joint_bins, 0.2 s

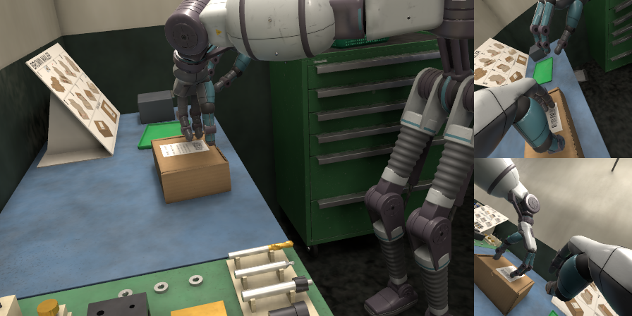R joints 81 52 -93 130 -24 -69 95, 662 -79 1023, 70 13 -71, 69 14 71, 19, tips 21 38 153, 30 78 154, 6 78 154. L joints 90 34 -79 80 97 -67 -48, 760 74 946, 0 14 -99, -3 99 14, 68, tips 22 -13 153, 30 -102 155, 6 -102 154. Torso joints 515. Base. Camera 1034 920 1243, -36 -85 -38, -91 41 -9

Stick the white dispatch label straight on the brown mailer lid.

128 128 128 128 128 128 128 42 128 128 128 128 128 128 128 128 128 128 132 131 128 130 125 123 147 128 128 128 128 128 128 128 128 128 128 128 128 128
